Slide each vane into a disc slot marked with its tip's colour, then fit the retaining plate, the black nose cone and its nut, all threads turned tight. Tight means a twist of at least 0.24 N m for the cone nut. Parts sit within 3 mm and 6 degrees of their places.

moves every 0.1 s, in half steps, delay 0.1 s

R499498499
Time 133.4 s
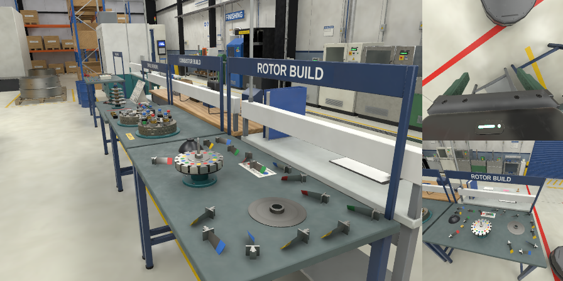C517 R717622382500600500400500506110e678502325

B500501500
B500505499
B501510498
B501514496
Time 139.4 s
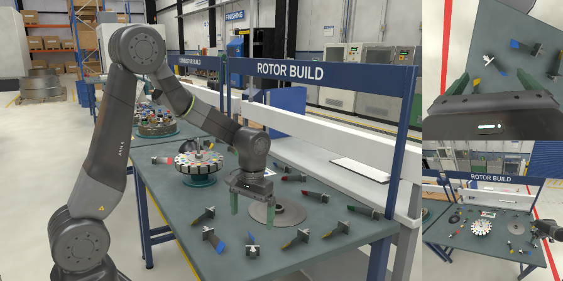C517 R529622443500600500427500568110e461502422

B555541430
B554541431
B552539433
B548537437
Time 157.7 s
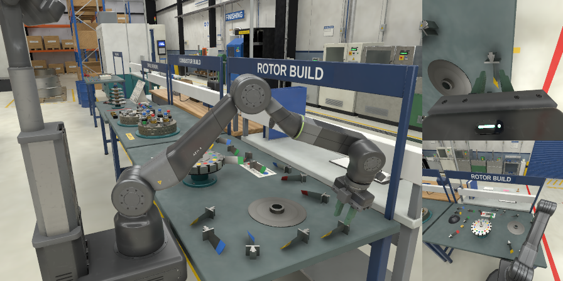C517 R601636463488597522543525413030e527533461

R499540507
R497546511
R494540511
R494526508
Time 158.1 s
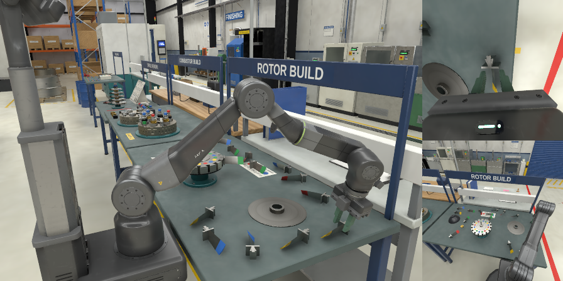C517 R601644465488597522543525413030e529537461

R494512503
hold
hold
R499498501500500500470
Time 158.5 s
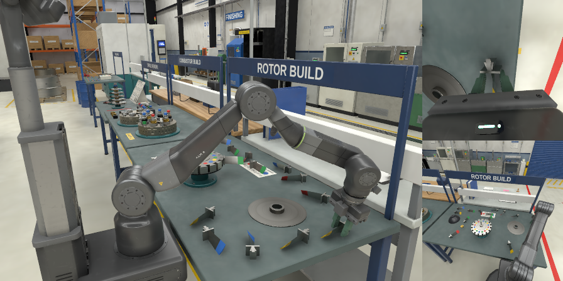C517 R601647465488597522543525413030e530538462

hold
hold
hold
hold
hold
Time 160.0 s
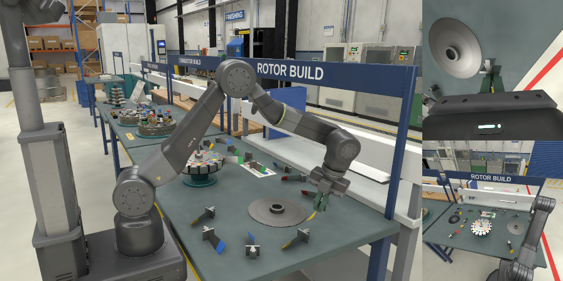C517 R581629471479597513582525448005e517523466

R370470536501398501500
R370476536501398501500
R373480536499396501500
R375482539499396501500
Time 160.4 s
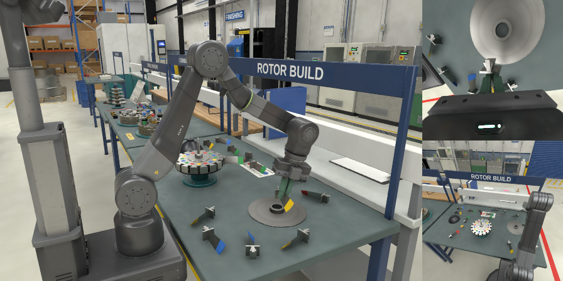C517 R554624479476597495595524519005e498510473

R380482544500398500500
R387482548501398501500
R392482554500398503500
R397482561499398501500
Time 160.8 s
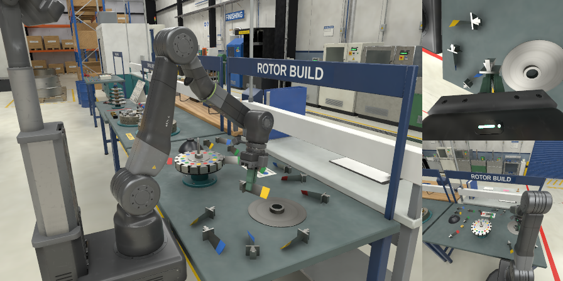C517 R529620490486597479555525580005e476501477

R399482566500398500500
R405482572501398501500
R409482579501398501500
R414482586501400501500
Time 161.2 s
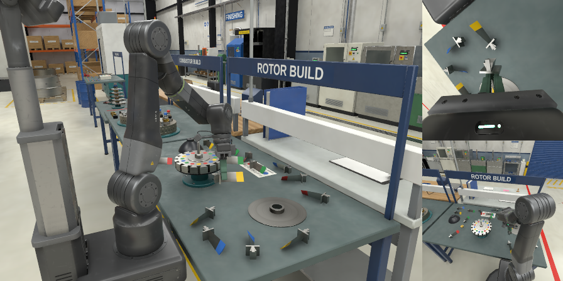C517 R508616505505597475483526595005e458496475

R418482593500400503500
R421482599500398503500
R425484606501398501500
R428482612501398501500
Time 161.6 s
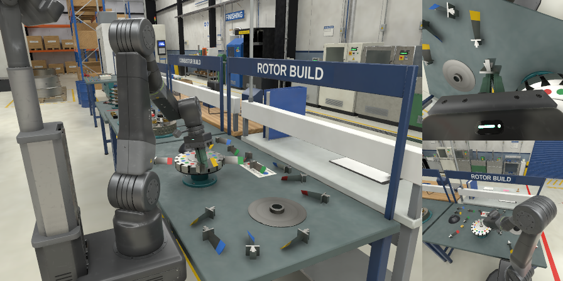C517 R490613525521597485422526557005e448495473

R429482619501398501500
R429484621501398501500
R429486621500398503500
R430490623500398503500
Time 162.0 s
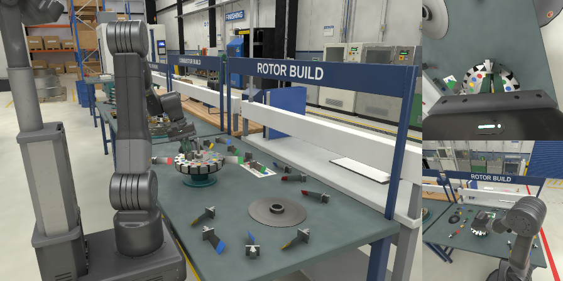C517 R475609550525597503404526486005e444496477

R430496620501400501500
R432500616501402501500
R440510602501414501500
R450520583503430503500
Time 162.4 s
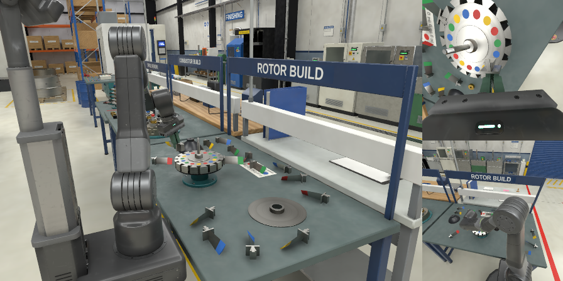C517 R460609575516597518439525425005e440499488

R467530555503454503500
R484534530501474501500
R496530513
R501522504
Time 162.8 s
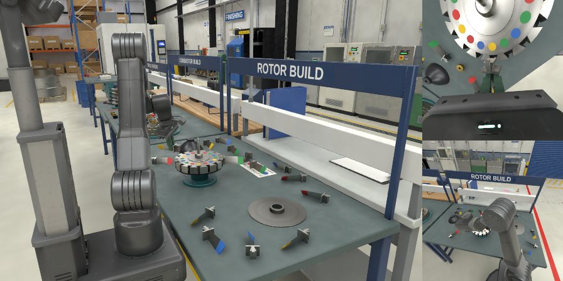C517 R453616585509597523464525410005e439503498

R503510500
R501502499500500500500
hold
hold
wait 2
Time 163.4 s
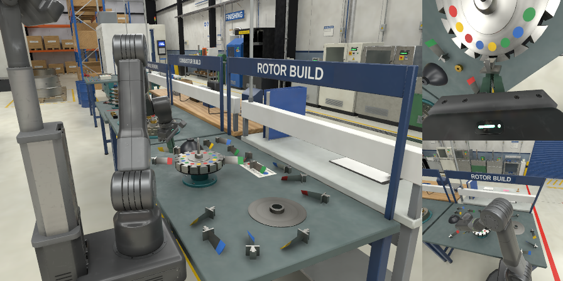C517 R454618586509597523464525410005e439504501

R504500496
hold
hold
hold
R501504499501500501500
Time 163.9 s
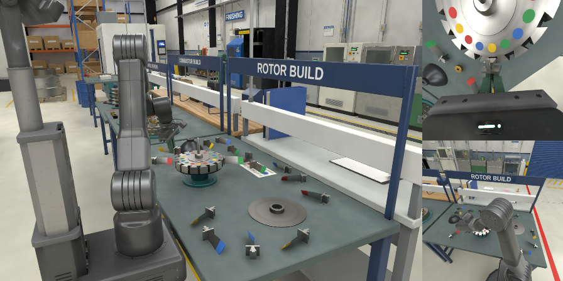C517 R454618586509597523464525410005e439504501

R501508499
R501514499501500501500
R500518497
R500524497
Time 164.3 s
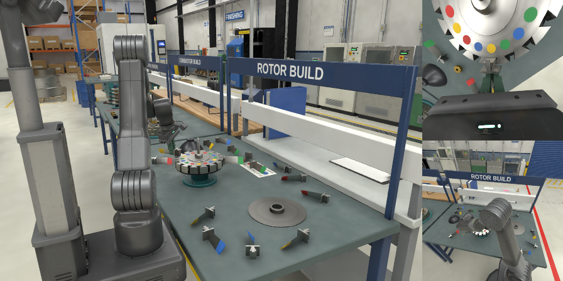C517 R454621586508597524464525410005e439504502

R500528497
R500526497
R500520497
R500510497
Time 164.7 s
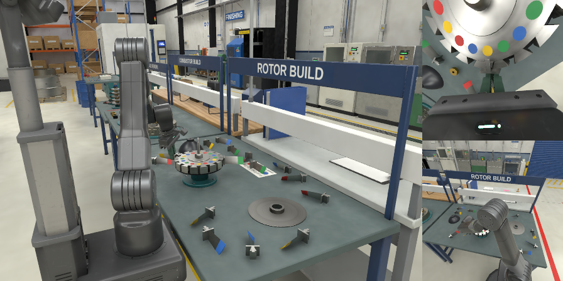C517 R454626586508597524464525410005e439506505

R500504497
hold
hold
R500500497500500500525
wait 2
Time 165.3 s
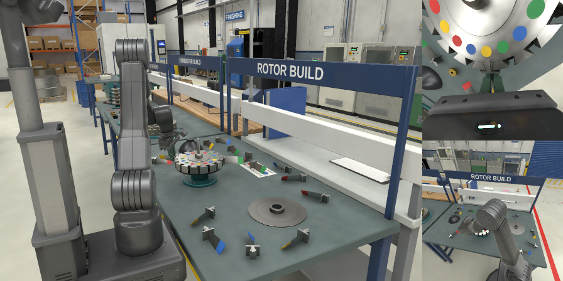C517 R454628586508597524464525410005e439506506

hold
R501498499
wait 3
R500478497
R500452494
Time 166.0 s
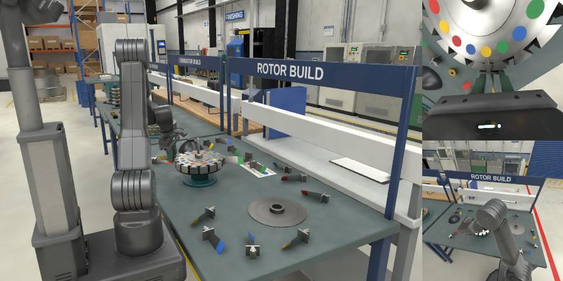C517 R454628586508597524464525410030e439506506

R504418496
R513394504
R535386521500498500500
R558398541500496500500
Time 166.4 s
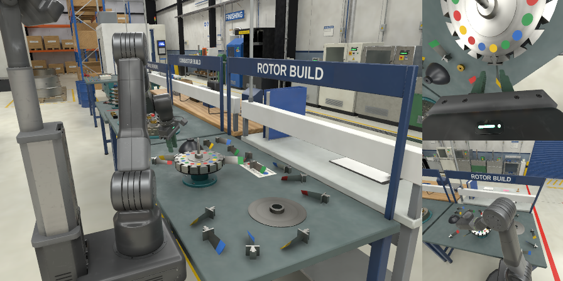C517 R455612586508597524464525410030e440502497

R580430564500496500500
R593462579500496500500
R600490586500496500500
R603508586500494500500
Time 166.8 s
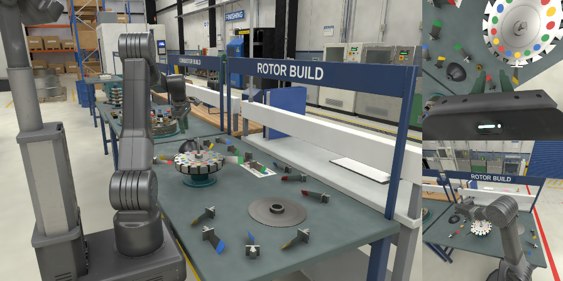C517 R471596598507597524467525409030e446504501

R607520577500494500500
R613526565501494499500
R620528544501494499500
R624530523501494499500
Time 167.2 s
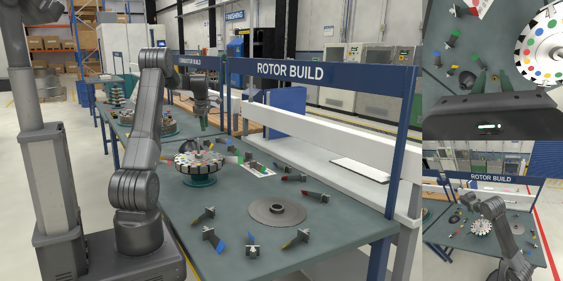C517 R494599615506597524471524408030e457516519

R626532499501494499500
R627534478501492499500
R622534458501492499500
R616532444501494499500
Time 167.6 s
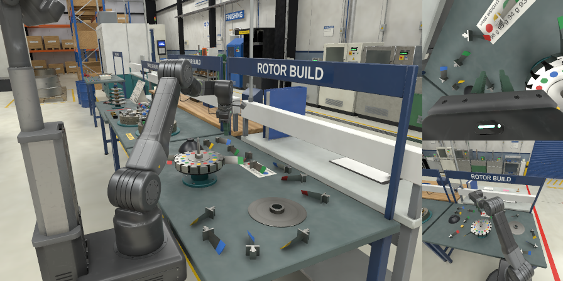C517 R522607616505597524476525406030e471525526

R610530432500494500500
R606530425500494500500
R602530418500494497500
R599528413500494497500
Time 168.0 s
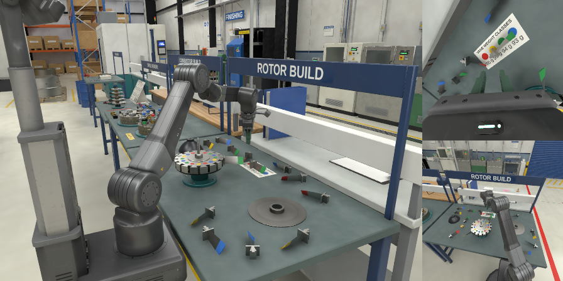C517 R546614603504597525481525405030e485528522

R596528410500492500500
R598530411500494500500
R596532413499494499500
R595534414499494499500
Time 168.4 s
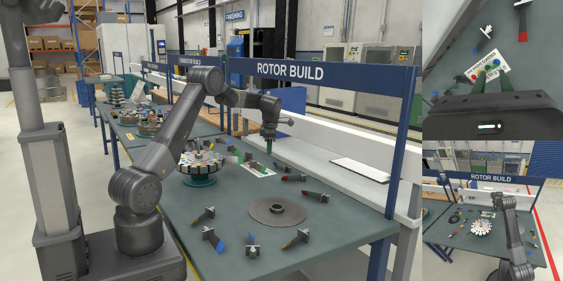C517 R568621584503597525486525404030e497531516

R592536417500494500500
R586536425500494500500
R564534445
R540532466501498499500
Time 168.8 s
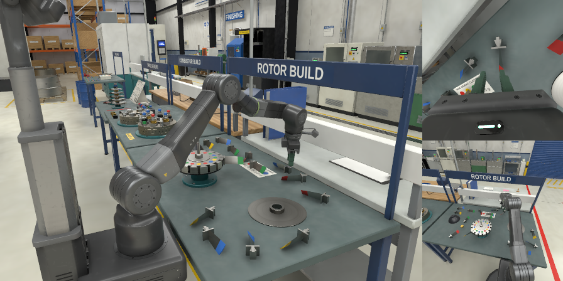C517 R588629566502597525490525404030e510538510

R518526487
R504520499
hold
R497500500
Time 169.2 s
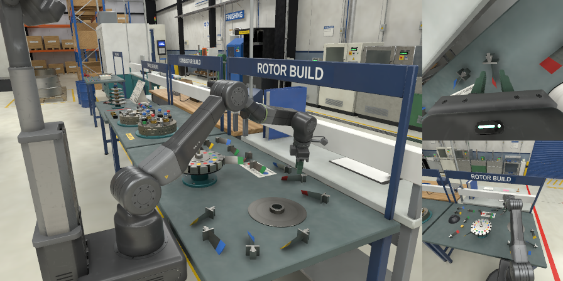C517 R593635562502597525491525404030e515542509

hold
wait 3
R496498499
hold
hold
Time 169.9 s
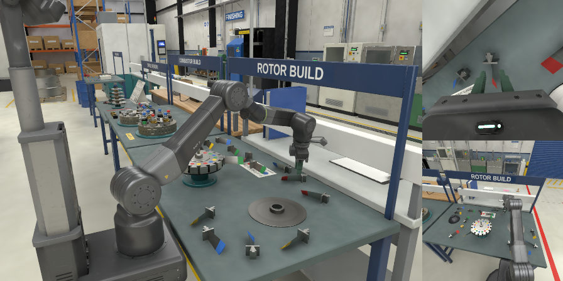C517 R593636562502597525491525404030e515542509

hold
R501510501
R501526504
R500540508
R500546511
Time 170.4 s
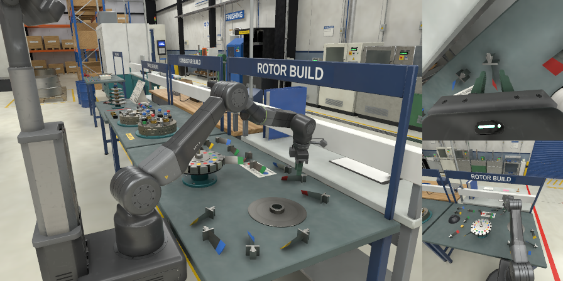C517 R593638563502597525491525404030e516544510

R500538508
R500528506
hold
R499502499
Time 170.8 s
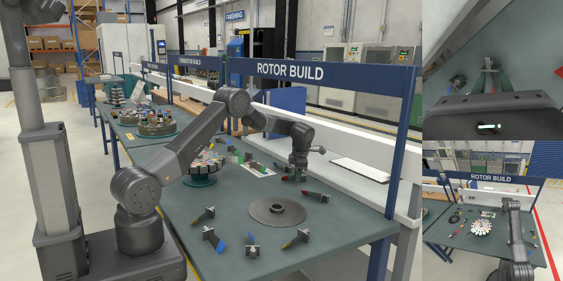C517 R593647565502597525491525404030e517549513

hold
R499498499500500500470
hold
hold
hold
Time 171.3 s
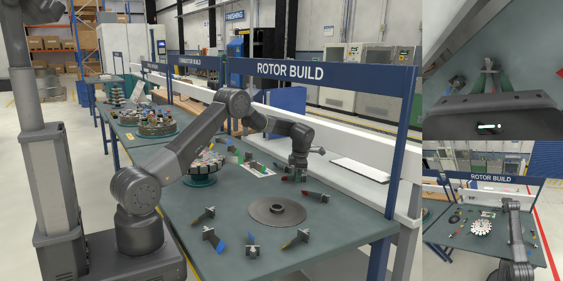C517 R593647565502597525491525404026e518549513

hold
hold
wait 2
R499480499
R493460501
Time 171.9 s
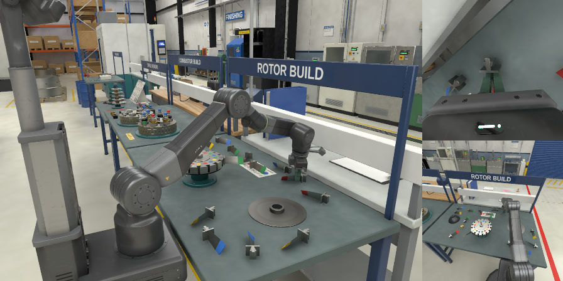C517 R593647565502597525491525404005e518549513

R470446515500508500500
R442444532500516500500
R415448551499522499500
R402454561500526500500
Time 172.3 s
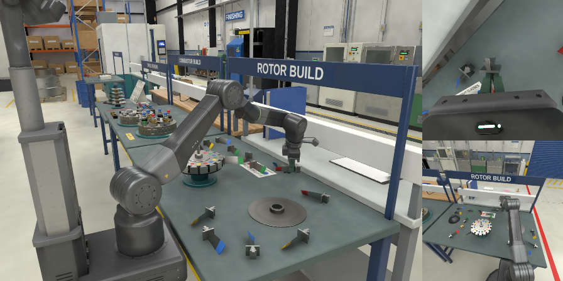C517 R585636571504597525484525405005e512542513

R395460565500528500500
R392462565500528500500
R390464562500530500500
R388466558501530501500
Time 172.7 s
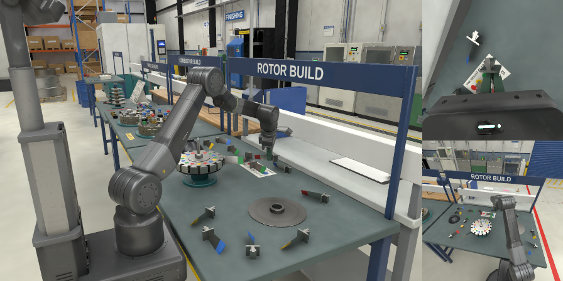C517 R563628585510597523464525410005e495531518

R387466551501530501500
R384466545500530500500
R381464537500530500500
R378466531500530500500
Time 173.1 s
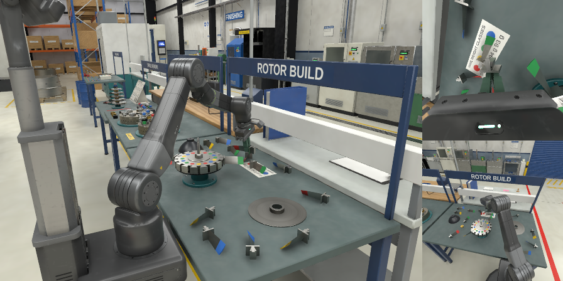C517 R538621597515597520445525420005e479524520

R378466522501530501500
R376466517501530501500
R374466510500530500500
R373468505500530500500
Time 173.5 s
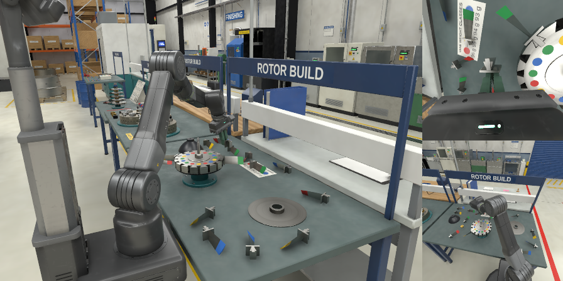C517 R512614602519597517428525435005e464517519

R371472501501530501500
R373478500500530503500
R381494500499528501500
R395512500500524500500
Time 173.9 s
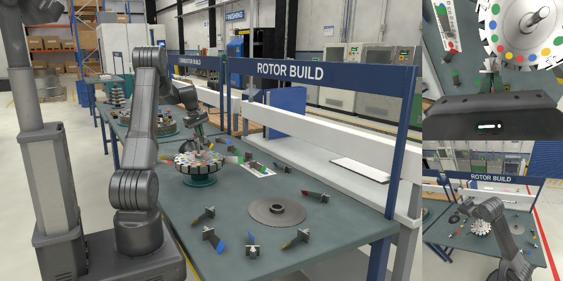C517 R484609603522597512416525452005e450513516

R429528500500516500500
R463536497501508501500
R489532497501504501500
R499522499
